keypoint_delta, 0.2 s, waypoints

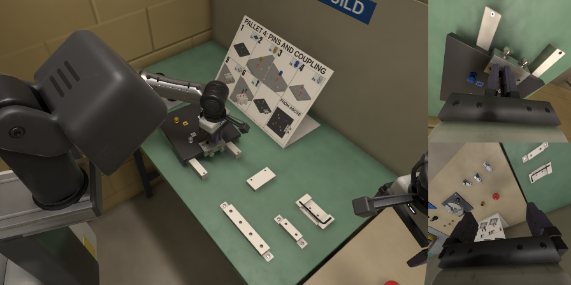R 316 502 228, 0 100 0, -26 0 96, 94. L 1 774 675, 0 100 0, -63 0 -78, 9. Base. Camera 847, 0 77 64, 100 0 0

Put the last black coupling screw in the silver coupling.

R500500500 L500500500491500488509500512 B500500500
